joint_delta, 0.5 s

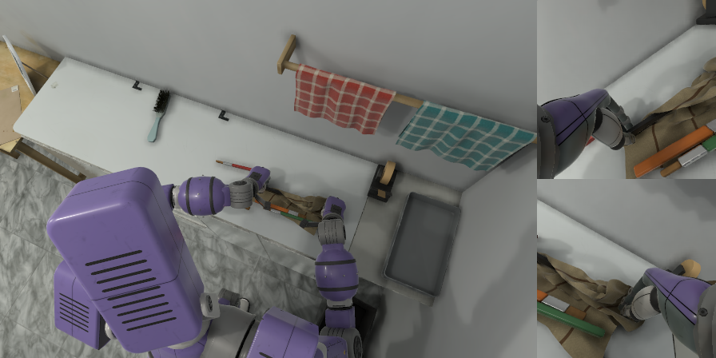R joints 26 26 -22 105 16 -64 31, 475 -160 811, 0 14 -99, 100 -1 0, 0, tips 15 47 124, 22 52 126, 4 45 123, -13 46 121. L joints 61 32 -74 102 13 -74 74, 482 73 824, 0 0 -100, -100 -4 -1, 5, tips 15 -34 125, 21 -55 126, 4 -55 126, -13 -48 122. Torso joints 485. Base. Camera 144 -190 1965, 30 21 -93, 39 -92 -8

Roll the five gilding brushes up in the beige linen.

R498500499495500504499500t502512496i498488496m500500500r500501501 L498518505509505508495495t501487496i499508497m500503498r500500500 B500500500
